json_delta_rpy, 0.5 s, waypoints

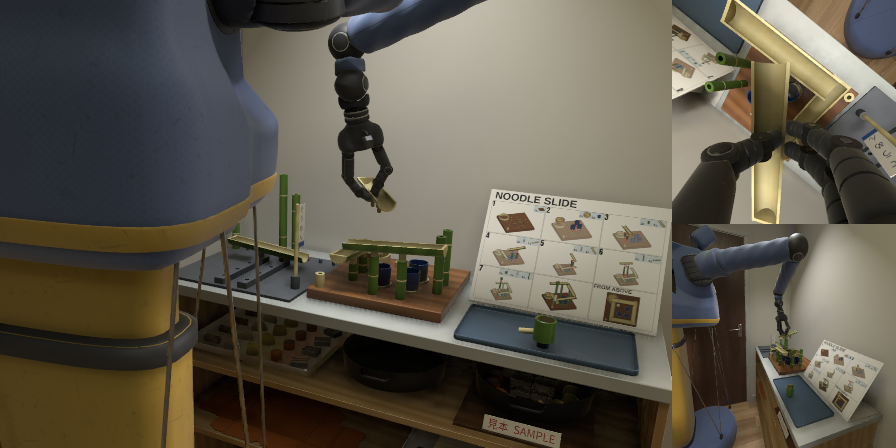R 671 -252 1066, 18 -17 -97, -37 90 -23, 0, tips 0 -12 176, 15 10 177, -15 10 178. Base. Camera -751 -500 1341, 94 22 -24, 23 -97 3

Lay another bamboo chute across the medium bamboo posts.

{"arm": {"position": {"x": -12.6, "y": -153.7, "z": -3.5}, "rotation": {"roll": 0.6, "pitch": 0.4, "yaw": -28.9}, "thumb": {"thumb_x": 0.0, "thumb_y": 12.8, "thumb_z": -6.2}, "index": {"index_x": 0.0, "index_y": -9.2, "index_z": -4.4}, "middle": {"middle_x": 0.0, "middle_y": -10.5, "middle_z": -4.5}}}
